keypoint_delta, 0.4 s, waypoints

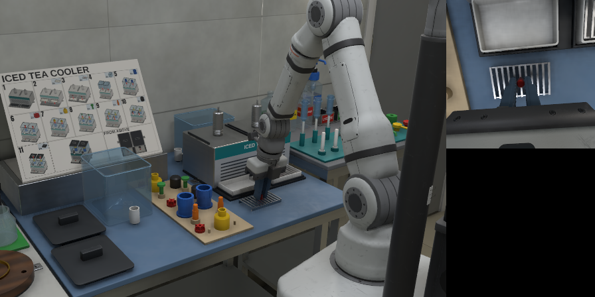R 121 663 1397, -11 98 16, 82 0 58, 14. Camera 691, 1 35 94, 100 -2 0

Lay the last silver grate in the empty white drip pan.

R499486501505500502496500496
